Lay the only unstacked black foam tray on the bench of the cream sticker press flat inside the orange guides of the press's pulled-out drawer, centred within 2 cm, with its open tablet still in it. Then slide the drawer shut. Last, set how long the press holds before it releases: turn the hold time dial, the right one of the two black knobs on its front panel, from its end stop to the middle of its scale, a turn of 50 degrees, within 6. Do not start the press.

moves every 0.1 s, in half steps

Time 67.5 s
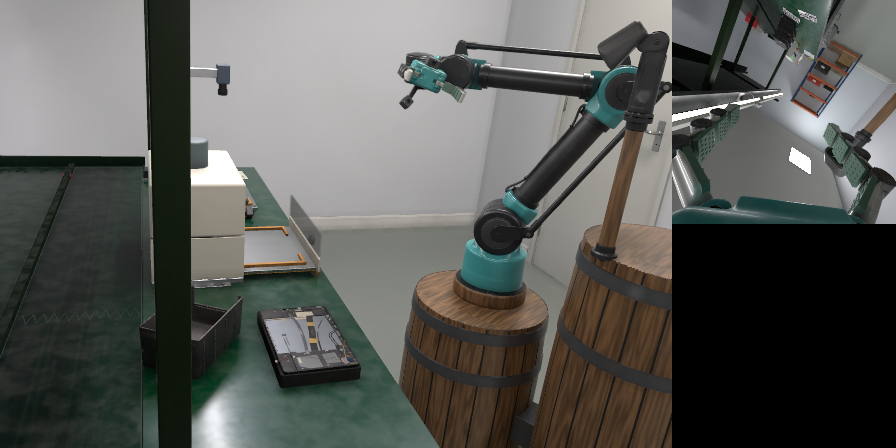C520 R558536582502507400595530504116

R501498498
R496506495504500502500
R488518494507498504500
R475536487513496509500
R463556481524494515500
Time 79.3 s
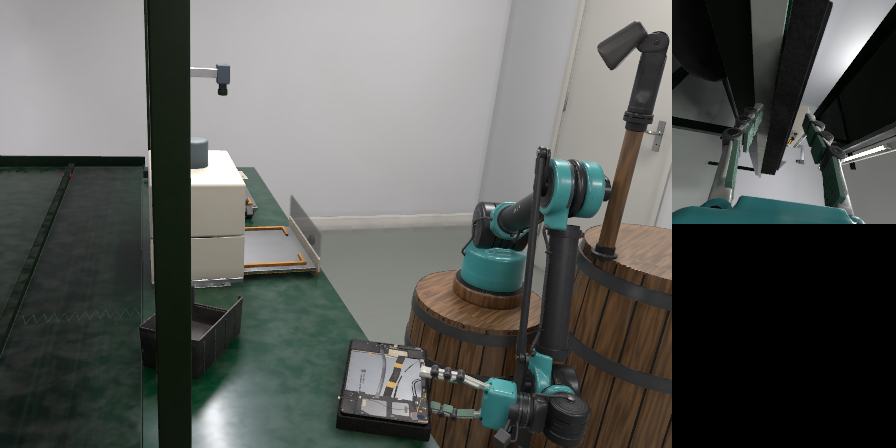C520 R556668489403500526500400500060

R494498503
hold
R503498499500500500460
R503498499500500500460
R502498501500500500467
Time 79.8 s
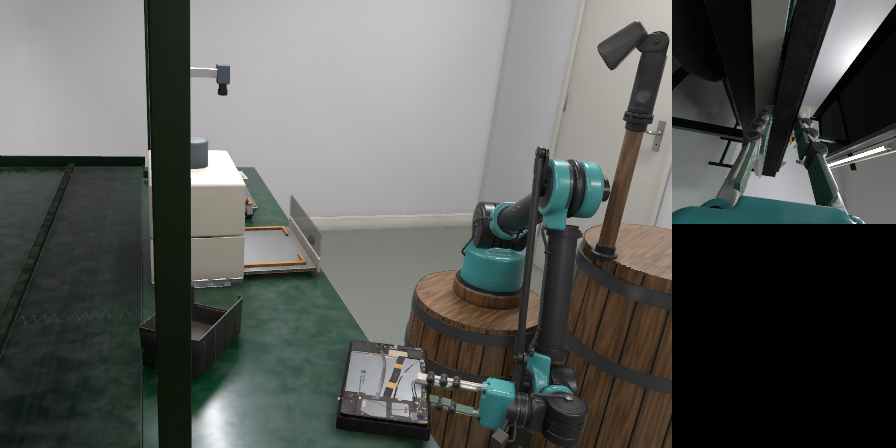C520 R556669489403501526499400500028

hold
hold
hold
hold
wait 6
R502484501
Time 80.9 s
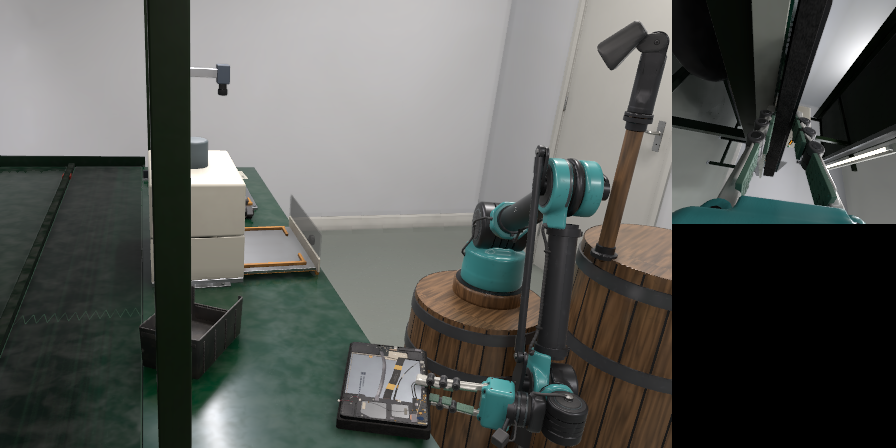C520 R556669489403501526499400500024

R501470503
R495454509
R487438516500498500500
R476432533499496493500
R466430548498496490500
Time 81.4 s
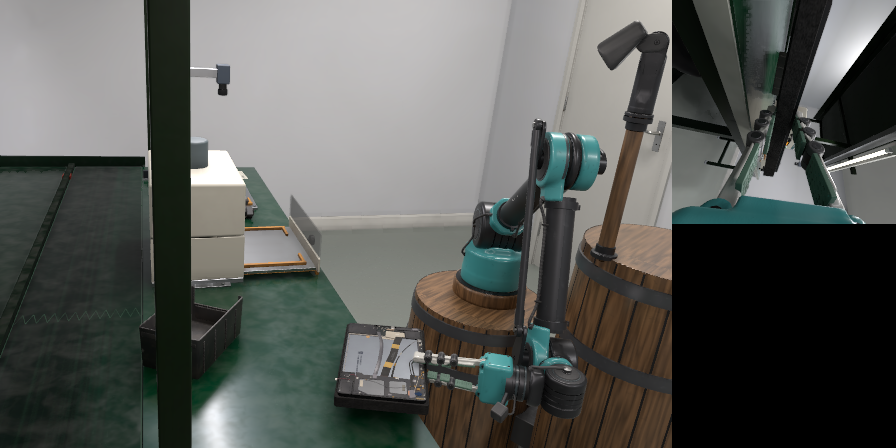C520 R554658491403504525496400500024

R456430558498496490500
R451430564499496488500
R449430568500494487500
R451432567500494487500
R451438572499496488500
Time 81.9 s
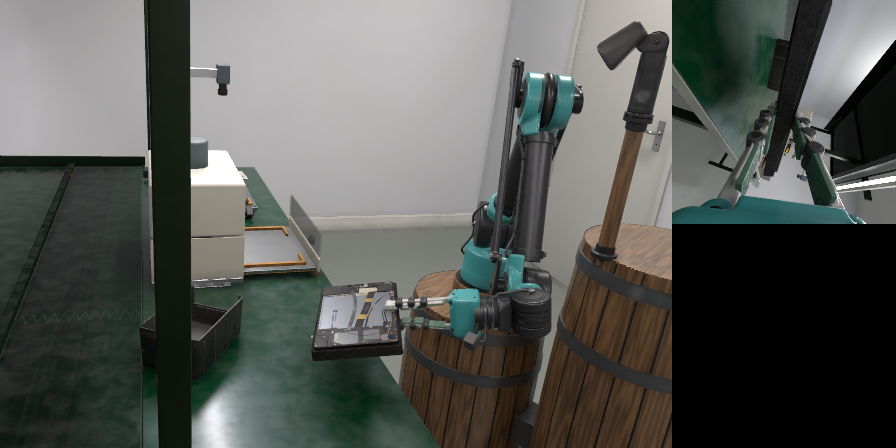C520 R539638510404521519479402501024

R453448577499496488500
R455462582500494491500
R457472591500494491500
R457482595500494491500
R460488599502494492500
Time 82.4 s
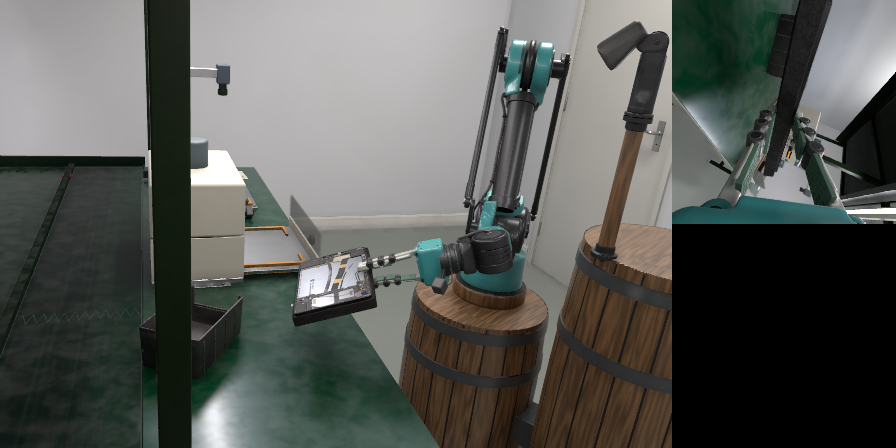C520 R526629534407534513466406500024

R460488599501494494500
R460488599501496494500
R460488599502496492500
R458488598502494492500
R457488599502494492500
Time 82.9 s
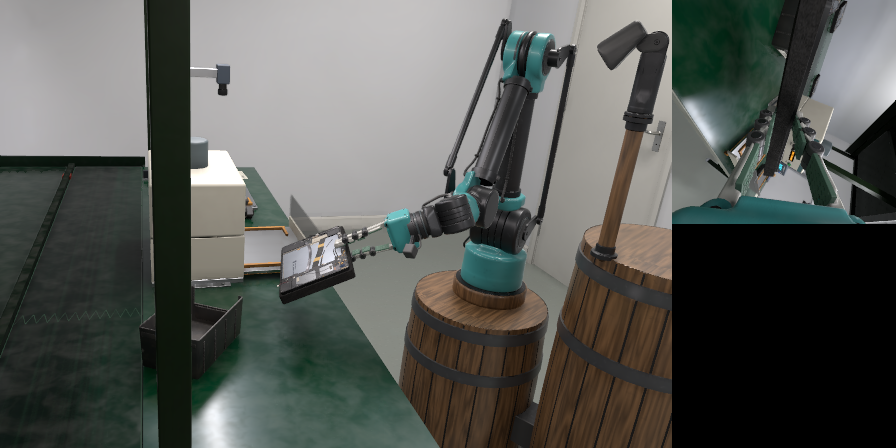C520 R514627561410544508456410496024

R460488599502496492500
R460488599501496494500
R458488598501496494500
R457488599502496492500
R457488599503496490500
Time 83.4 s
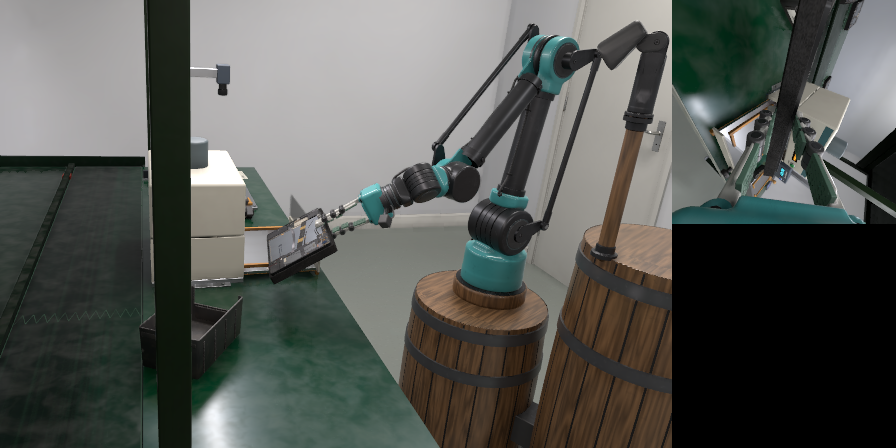C520 R502625588415553502447415493024

R457488599504496493500
R455488599503496495500
R454490600503496495500
R454492600504496493500
R454494600504496493500
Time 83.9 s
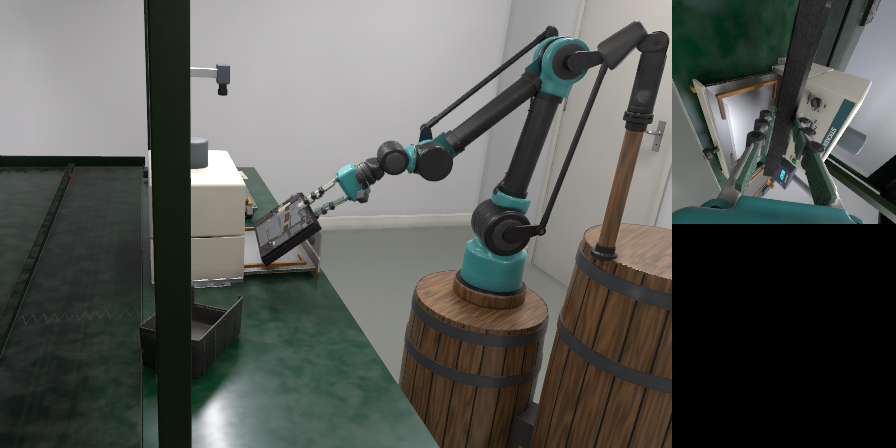C520 R490623616421561497440421488024

R454496600503496495500
R455496599503494495500
R456496597503494495500
R457496595503496495500
R459496587504496497500
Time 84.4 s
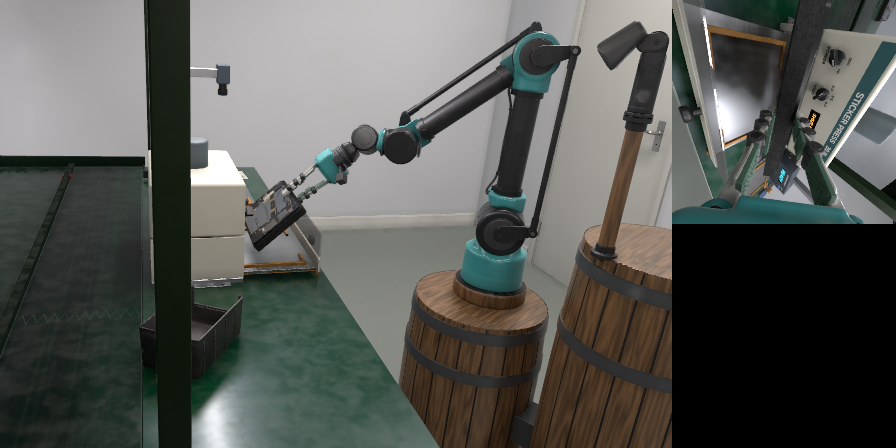C520 R478623643426566493435426482024

R471496564503496499500
R483496541501498498500
R493496519
hold
hold
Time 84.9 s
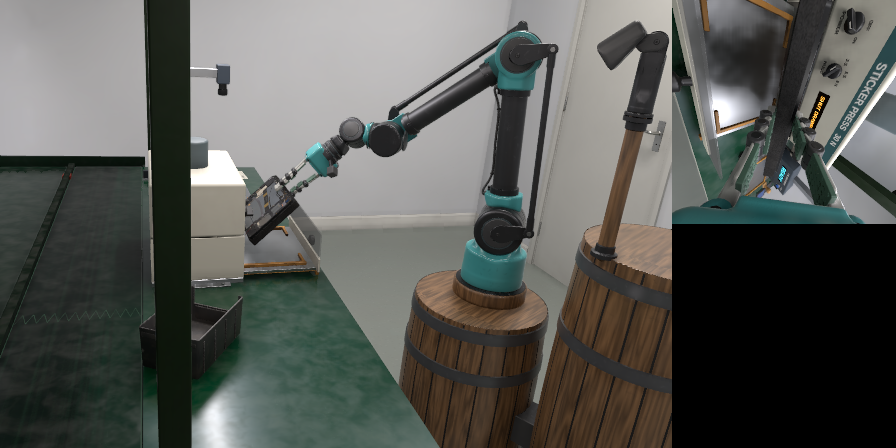C520 R473623653427568492434428480024

hold
hold
hold
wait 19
R499502497
R495510497
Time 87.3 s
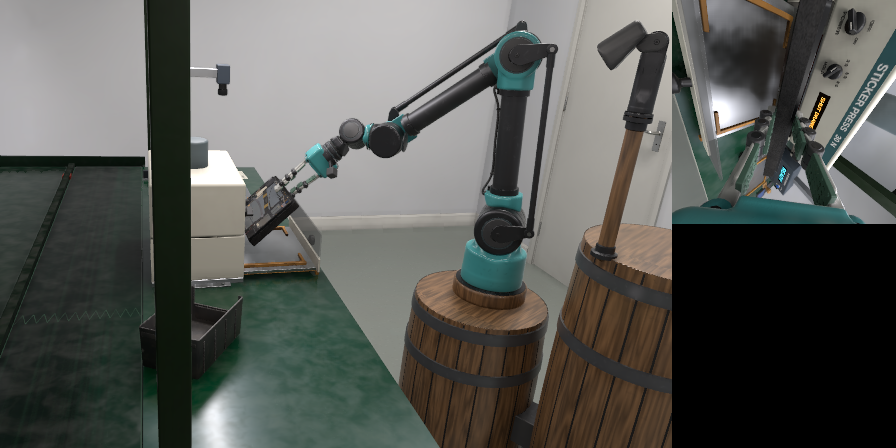C520 R473624653427568492434427480024

R491522495
R485532494
R483536493501500503500
R483536493
R488530494
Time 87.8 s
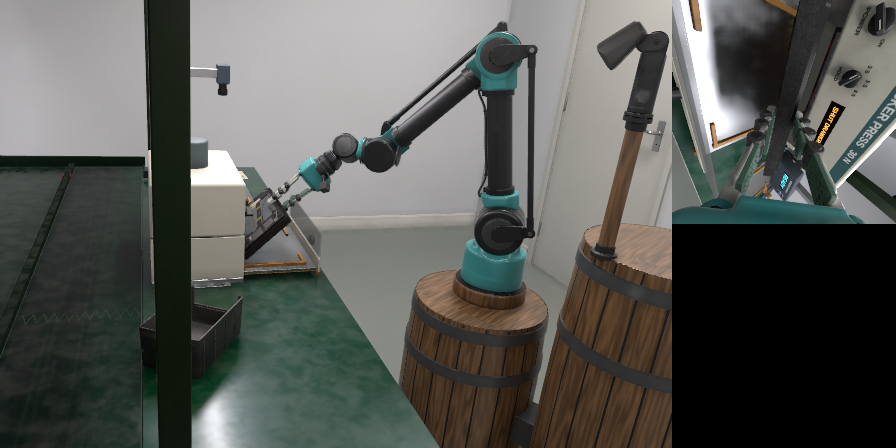C520 R468634652427568493435427480024

R491520495499498502519
R495510497
R498504499499500502537
hold
R500496500500500500540
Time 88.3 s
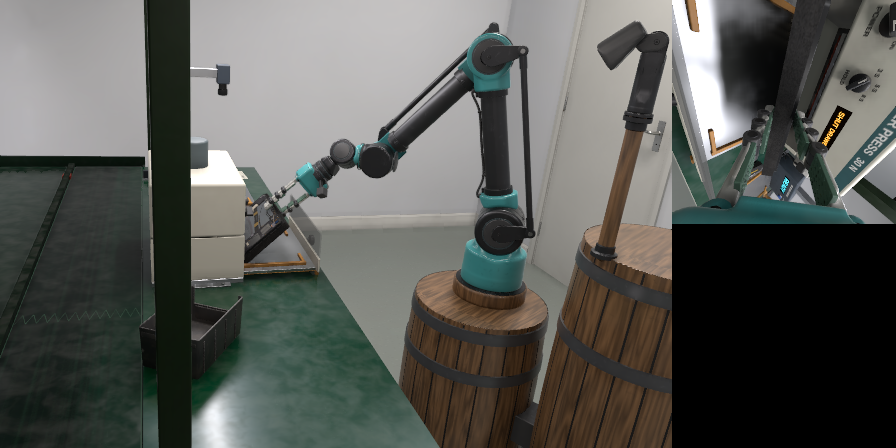C520 R467637651426567492435426480035

R498494499498498499540
R498494499496498498540
R495492497495496497540
R489490494495492497540
R485490494493490496534
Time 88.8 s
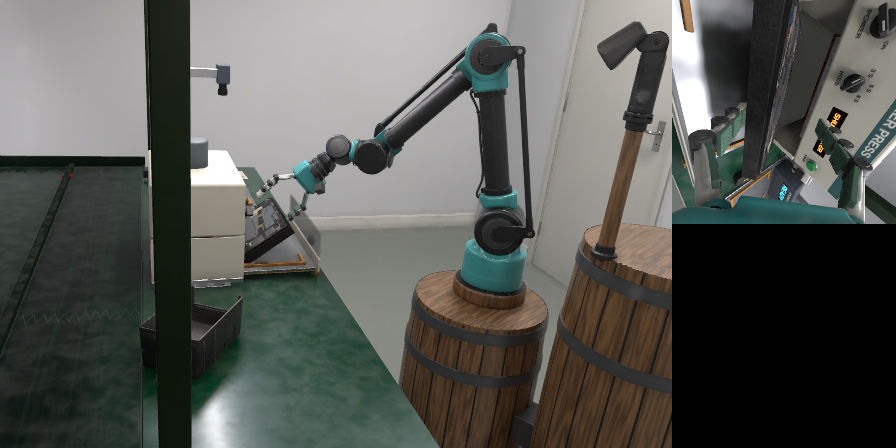C520 R464636650428568486434427480103

R481490493493492496500
R480492492493494496500
R480496492495494497500
R488496494
hold
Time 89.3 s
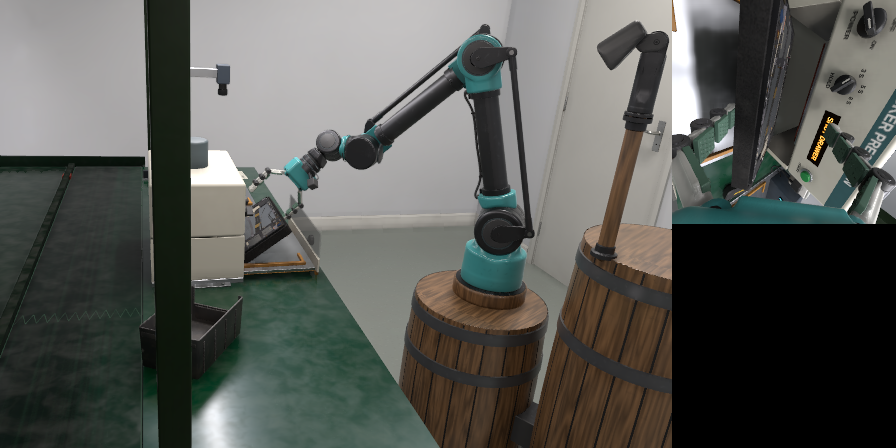C520 R460635649431570479433428480116

R500498500
hold
R500498500500500500500
R503502499502500496500
R503508499502500492500
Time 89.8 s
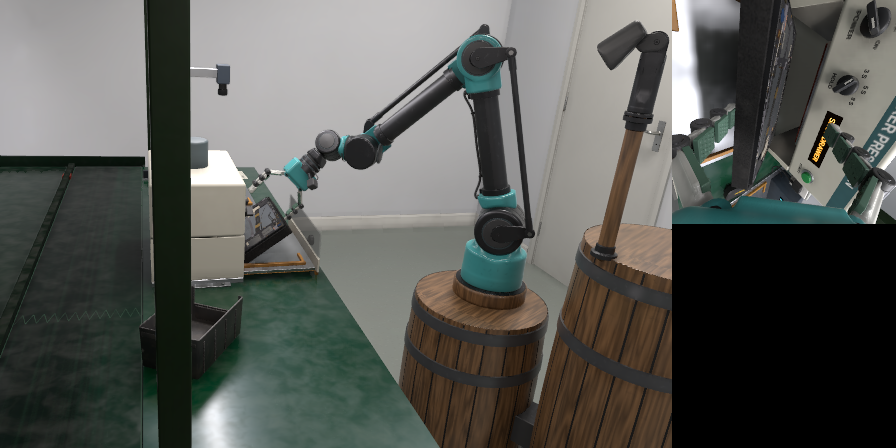C520 R460636649433571480432430479116

R504516500504500484500
R506524501507500479500
R508528502508500477500
R508532502508500475500
R506534501508500472500
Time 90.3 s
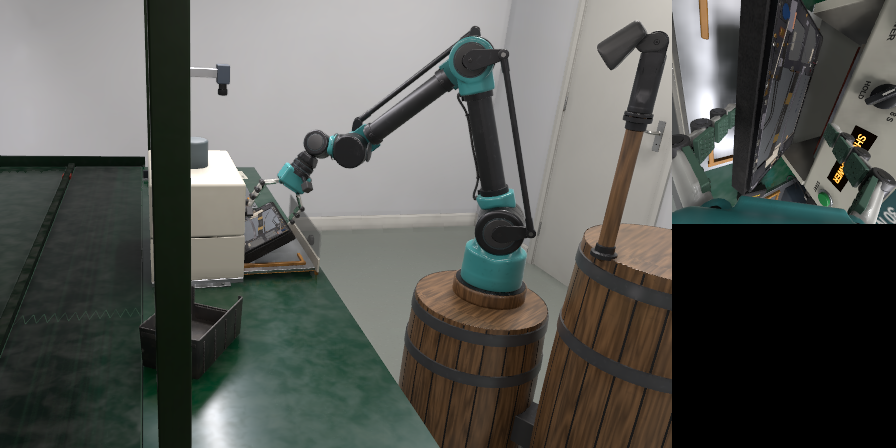C520 R461644649449585485419447475116

R506532501508500472500
R506532501508500475500
R504532500507500479500
R504534500505500482500
R504536500505500487500
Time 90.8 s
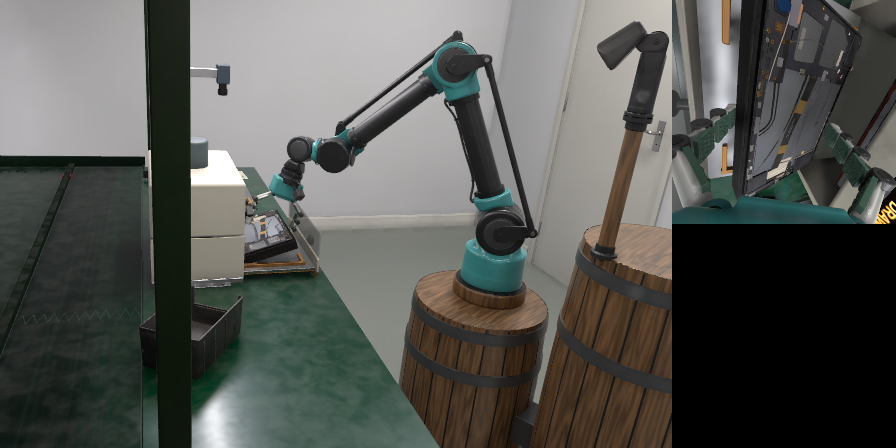C520 R463654650468594490410467473116

R504532500503500490500
R504526500503500490500
R506516501503500490500
R506508501502500492500
R508502502503500495500
